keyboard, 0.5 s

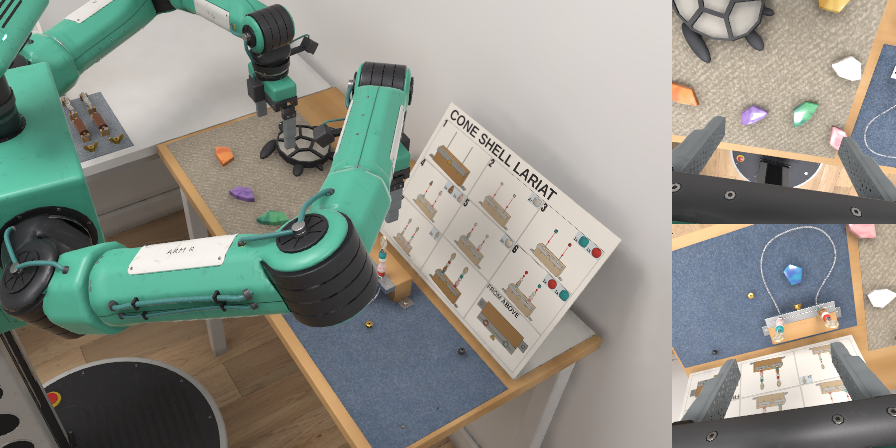R 74 777 861, 1 100 0, -43 0 90, 88. L -112 828 1120, 1 100 0, 51 0 -86, 110. Base. Camera 1025, 1 70 72, 100 -1 0

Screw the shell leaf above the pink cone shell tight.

R> a7 r8 w2 z22
